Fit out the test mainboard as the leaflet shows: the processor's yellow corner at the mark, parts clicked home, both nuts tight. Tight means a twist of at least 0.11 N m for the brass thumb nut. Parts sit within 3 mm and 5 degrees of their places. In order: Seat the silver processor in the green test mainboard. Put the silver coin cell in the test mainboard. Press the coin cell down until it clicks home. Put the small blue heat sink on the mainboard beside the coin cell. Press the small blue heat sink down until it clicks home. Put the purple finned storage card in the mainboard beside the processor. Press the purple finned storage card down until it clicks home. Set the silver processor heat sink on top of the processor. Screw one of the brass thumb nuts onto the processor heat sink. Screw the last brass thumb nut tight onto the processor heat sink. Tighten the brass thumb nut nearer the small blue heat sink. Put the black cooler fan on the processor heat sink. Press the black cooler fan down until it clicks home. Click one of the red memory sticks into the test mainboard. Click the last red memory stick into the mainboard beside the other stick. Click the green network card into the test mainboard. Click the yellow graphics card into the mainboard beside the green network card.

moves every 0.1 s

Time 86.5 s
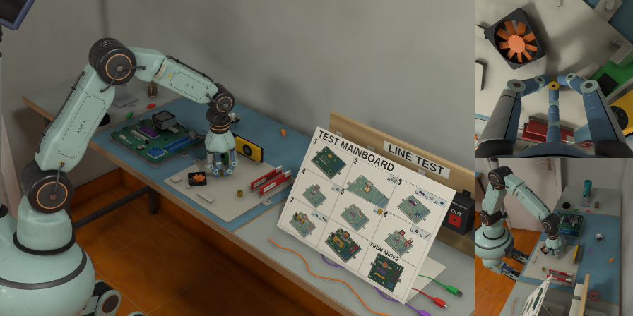C532 R488786672500600500572500569014t500485647i513507647m487507647e421678639

Ri494497497m506497497
hold
hold
R499487501500499500500
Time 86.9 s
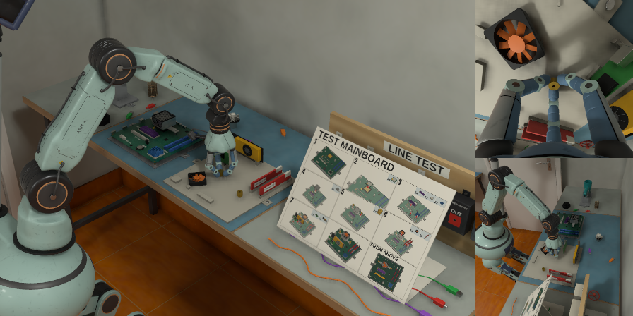C532 R488786672500600500572500569013t500485646i513507647m487507647e421678639

R497474504501497499500
R490469513503490494500
R484471521505483489500
R480478524508481484500
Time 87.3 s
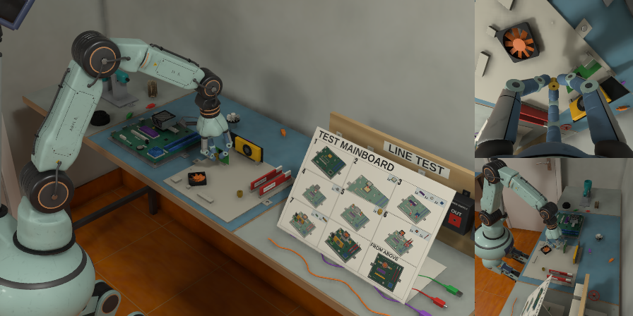C532 R484773679511599506558488581013t500485646i513507647m487507647e412671636

R480486524511481481500
R480491525511480479500
R479494526509479480500
R476495532505476484500
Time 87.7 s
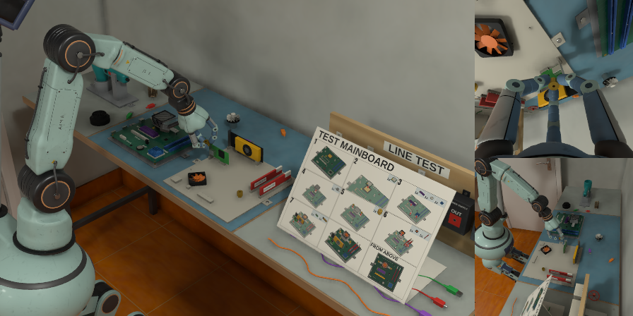C532 R476770691534590527524464590013t500485646i513507647m487507647e398664629

R474495537500473488500
R473497541496471491500
R472499542493471493500
R474501540489473498500
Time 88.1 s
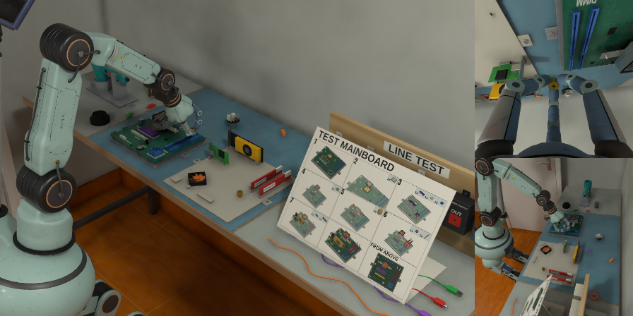C532 R465768707533588535485469594013t500485646i513507647m487507647e396664630

R477502537485474503500
R481502533482477508500
R483503530480479510500
R484505528481481511500
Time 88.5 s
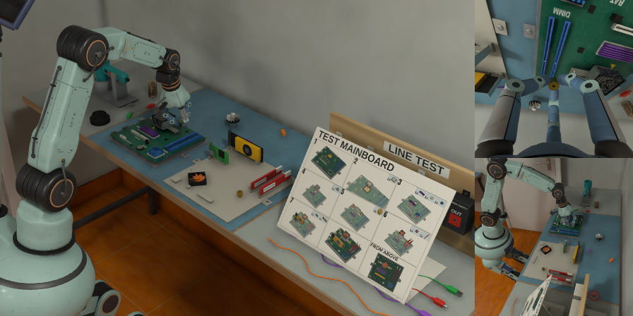C532 R455770722512598516451492587013t500485646i513507647m487507647e403670643

R485507526482482510500
R485509524487483508500
R487511520492485505500
R492511511496491502500
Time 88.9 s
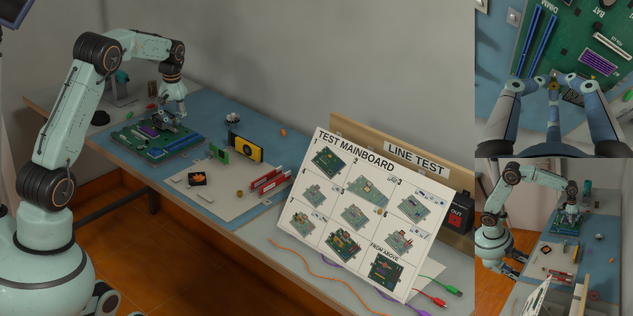C532 R448774731500600500432500573013t500485646i513507647m487507647e408681658

R497511505499496501500
R500507501
R501503500
hold
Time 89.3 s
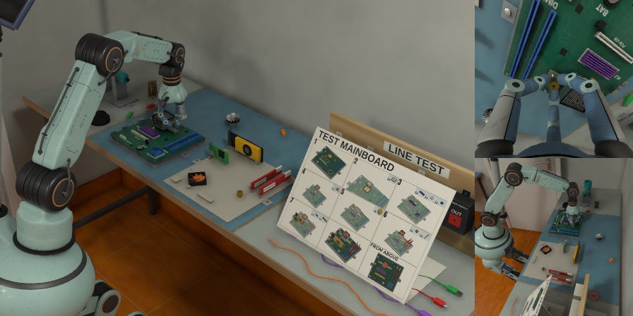C532 R448777732500600500431500572013t500485646i513507647m487507647e409683660

hold
R500500500
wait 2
R500501500
R501502499
R502504499
R501505499
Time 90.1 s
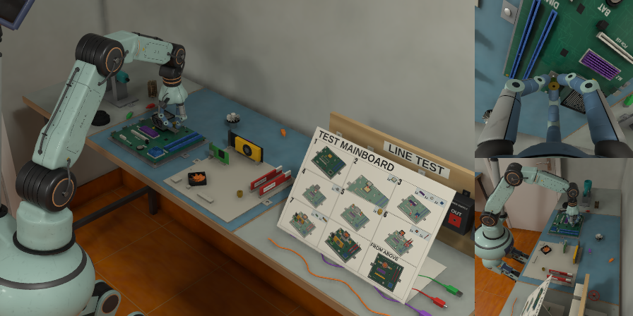C532 R449778732500600500431500572013t500485646i513507647m487507647e409683660

R500505500
R500504500
R500504500t500503499i493497496m506498497
R500503500
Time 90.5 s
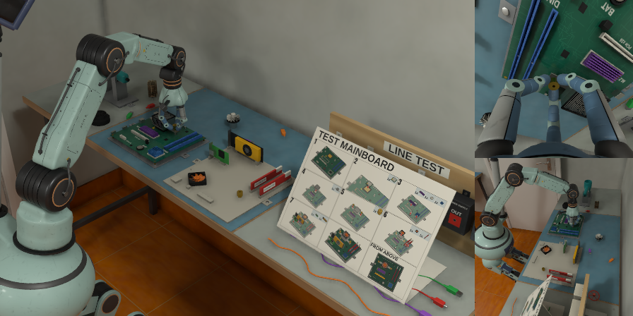C532 R449780732500600500431500572013t500485646i513507647m487507647e410683660

R500502500
hold
hold
R501500499507512508500t500506498i490495495m510495495
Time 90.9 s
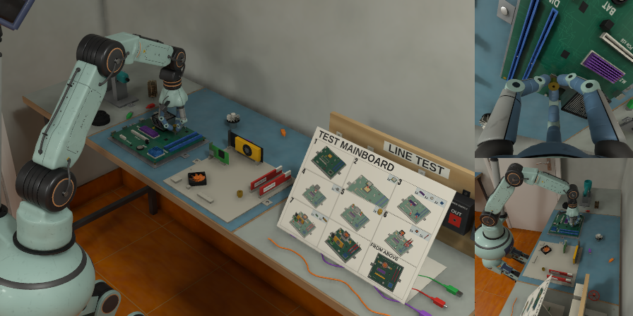C532 R448780732499600501432498573013t500485646i512507646m487507646e410683660

R502500498513524516500t500509496i486492492m514493492
R503500497514534522500t500510495
R502500497511540524500
R501499499502546521500t500508496m514492492
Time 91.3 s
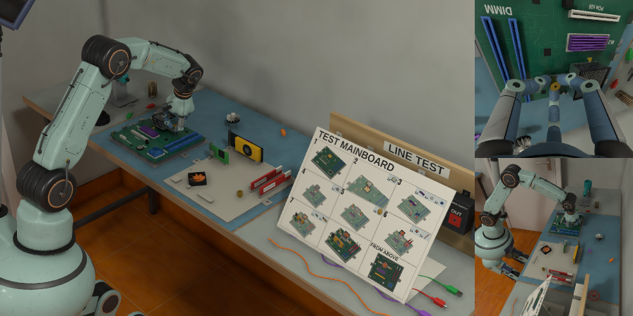C532 R449780731476594526485470594012t500487645i513507647m488508646e414682654

R500499500492549517500i485493491
R500499501487550516500i484493491
R500499500486550515500
R500499500486550515500
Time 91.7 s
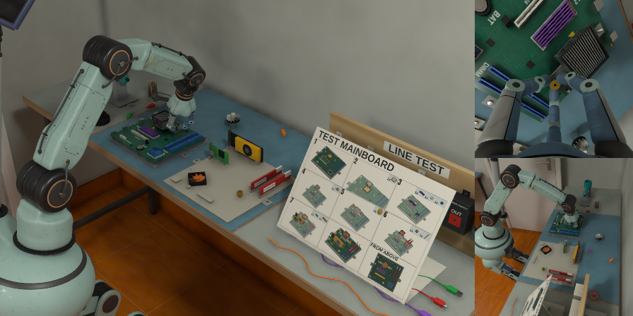C532 R449780731474593527558492581013t500486646i514505647m488508645e415682654

R499499500486551515500i482495491m512492494
R499499500486551515500
R499499500487551515500i481497490m511491494
R500500500487551515500
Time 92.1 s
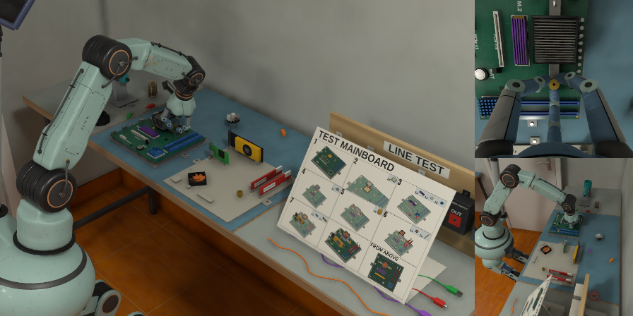C532 R449780731475593527596521517013t500486646i514505647m488508645e415682654

R500500500486551516500
R500500500486550516500
R499500500486551515500
R499500500487550515500t500510495i483498492
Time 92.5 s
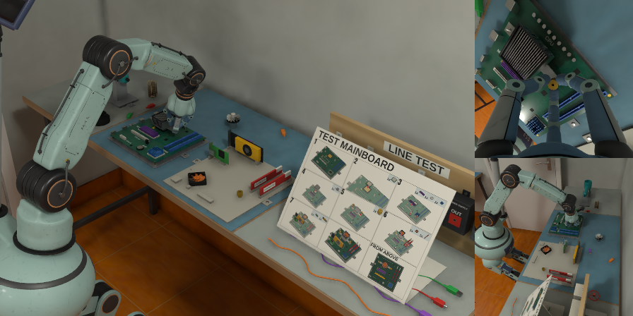C532 R449780731475593527574537444013t500485646i512505646m487507646e415682654

R499500500487551515500
R499501500486551515500
R499501500486550516500
R499500500486550516500i486497493m513490492
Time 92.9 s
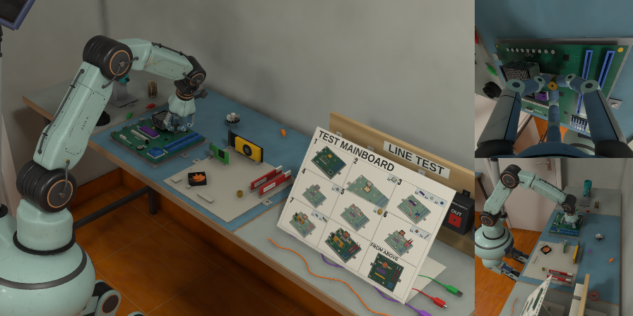C532 R450780731474593527506530405012t500485646i510507645m486508647e415682654

R498500500486551515500
R498500500486551515500t500510495i488496495
R498500500487546514500
R498501501492530509500
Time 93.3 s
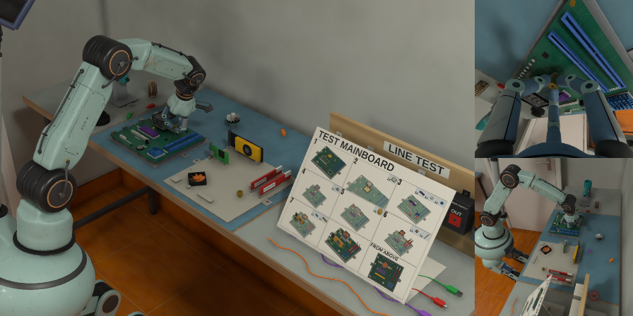C532 R450780731474593527443508418012t500486646i510507645m486508647e415682654

R498501501497511504500
hold
Ri488495494m514489491
Rt500507497i491496496m511492494
R499499501t500502499i497499499m504497498
